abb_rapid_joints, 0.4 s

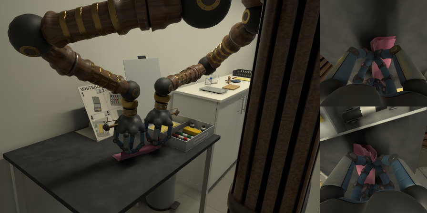R joints 42 60 -121 124 44 -84 -26, 414 -44 49, 6 3 -100, -49 87 0, 7, tips 0 -14 173, 10 3 170, 0 13 172, -11 -2 171. L joints 37 80 -130 122 54 -61 -52, 453 99 48, 4 -6 -100, 87 49 1, 8, tips 0 14 173, 10 -2 170, 0 -13 172, -12 1 172. Torso joints 481. Base. Camera -205 799 560, 56 -77 -30, -80 -60 6
T_ROB_R: MoveAbsJ [41.5,59.7,-121.1,124.3,43.9,-83.6,-25.9], vmax, fine, tool0;
T_ROB_R: g_MoveTo 7.2;
T_ROB_R: Set_thumb [0.0,-13.8,172.6];
T_ROB_R: Set_index [9.7,2.6,169.9];
T_ROB_R: Set_middle [-0.2,13.0,172.3];
T_ROB_R: Set_ring [-11.1,-1.6,171.1];
T_ROB_L: MoveAbsJ [36.6,80.0,-130.2,122.4,53.7,-60.9,-51.5], vmax, fine, tool0;
T_ROB_L: g_MoveTo 7.9;
T_ROB_L: Set_thumb [0.0,14.4,173.1];
T_ROB_L: Set_index [9.8,-1.7,170.4];
T_ROB_L: Set_middle [0.0,-13.1,171.8];
T_ROB_L: Set_ring [-12.0,1.4,172.1];
Set_torso [481.2];
Set_base [0.0,0.0,0.0];

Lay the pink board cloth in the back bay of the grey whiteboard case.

T_ROB_R: MoveAbsJ [41.4,60.8,-119.2,126.5,45.9,-85.7,-25.3], vmax, fine, tool0;
T_ROB_R: g_MoveTo 0.0;
T_ROB_R: Set_thumb [0.0,-5.8,168.6];
T_ROB_R: Set_index [-1.3,-0.4,163.9];
T_ROB_R: Set_middle [-0.4,-3.0,162.6];
T_ROB_R: Set_ring [1.9,0.4,164.1];
T_ROB_L: MoveAbsJ [37.1,82.0,-128.6,124.5,55.8,-62.0,-51.6], vmax, fine, tool0;
T_ROB_L: g_MoveTo 0.0;
T_ROB_L: Set_thumb [0.0,5.3,168.2];
T_ROB_L: Set_index [-2.2,0.3,163.6];
T_ROB_L: Set_middle [0.0,1.9,163.0];
T_ROB_L: Set_ring [3.0,0.4,163.1];
